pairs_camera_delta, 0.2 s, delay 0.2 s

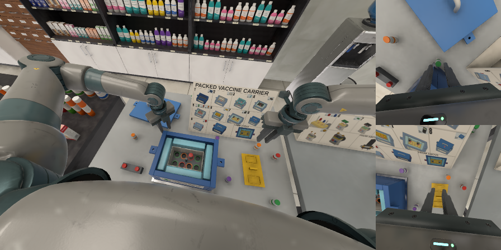R 342 65 569, 0 53 85, 98 16 -10, 23. L -125 20 700, 0 53 85, 77 -54 34, 36. Base. Camera 695, 0 -53 -85

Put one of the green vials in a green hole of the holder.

R: position x=+0 y=+0 z=+0 | L: position x=+0 y=+17 z=+26 rotation rx=+0.2 ry=+0.1 rz=+0.2 | base forward=+0 left=+0 turn_left=+0.0
